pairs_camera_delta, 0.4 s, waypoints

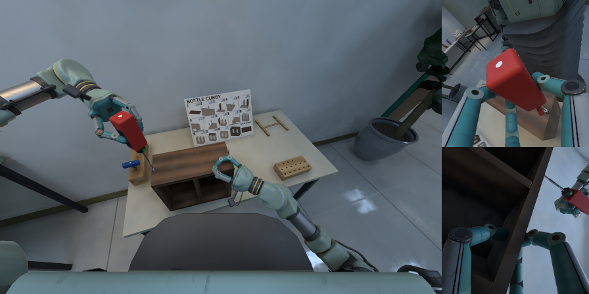R -24 71 559, -87 -38 32, 1 -65 -76, 10, tips 0 -19 133, 3 7 132, -8 8 132. L -238 -45 408, 77 64 -3, -55 64 -53, 29, tips 0 37 146, 6 -14 141, -7 -14 141. Base. Head 0 49. Camera 729, 0 -66 -75

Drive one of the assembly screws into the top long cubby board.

R: position x=+0 y=+0 z=+0 rotation rx=-0.1 ry=+0.1 rz=-0.1 grip=+5 thumb thumb_x=+0 thumb_y=+24 thumb_z=-22 index index_x=-21 index_y=-23 index_z=-28 middle middle_x=+23 middle_y=-16 middle_z=-27 | L: position x=+0 y=+4 z=+6 rotation rx=+0.2 ry=+0.0 rz=+0.4 grip=-15 thumb thumb_x=+0 thumb_y=-45 thumb_z=-24 index index_x=-4 index_y=+31 index_z=-12 middle middle_x=+3 middle_y=+31 middle_z=-12 | base forward=+0 left=+0 turn_left=+0.0
